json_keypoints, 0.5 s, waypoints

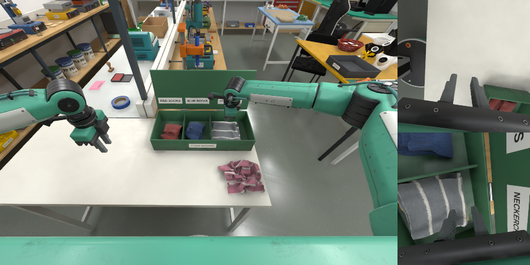R 705 -140 107, 31 0 -95, 95 -1 31, 28. L 456 332 197, 1 0 -100, 100 0 1, 26. Base. Head 0 49. Camera 134 1 634, 66 0 -75, 0 -100 0
{"right": {"points": [668.0, -139.9, 220.9, 682.1, -140.0, 99.3, 727.9, -140.7, 114.2]}, "left": {"points": [454.2, 331.9, 316.8, 478.8, 332.4, 197.2, 432.6, 332.3, 196.6]}, "base": [0.0, 0.0, 0.000], "head": [-0.001, 0.849]}

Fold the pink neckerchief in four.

{"right": {"points": [636.6, -142.7, 276.1, 621.7, -141.9, 154.7, 669.7, -142.4, 158.3]}, "left": {"points": [452.7, 326.4, 315.8, 477.4, 326.8, 196.1, 431.1, 326.8, 195.5]}}
